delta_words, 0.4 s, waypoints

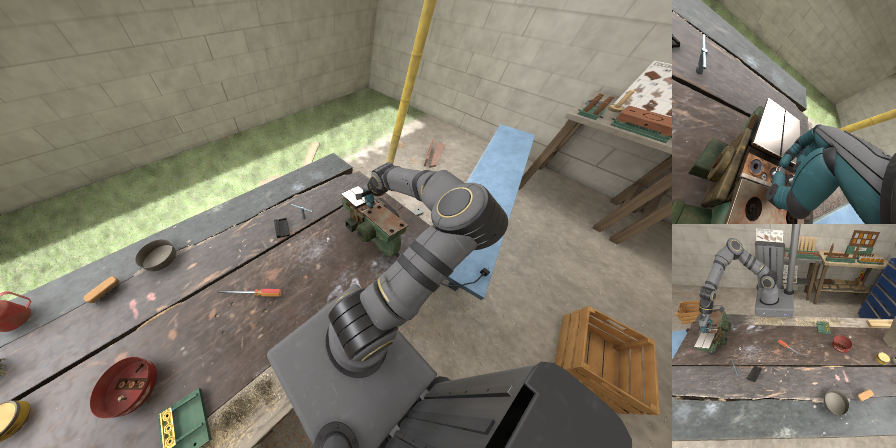R 122 617 585, 7 99 -11, -19 13 97, 3, tips 14 27 90, 15 47 92, 5 37 56. Base. Head -38 52. Camera 1561, 0 78 62, 100 0 0

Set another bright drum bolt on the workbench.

R left 2 tipnear 3 ccw 38 tipleft 4 close 2t501502499i500497499m500500500 B500500500 E504500
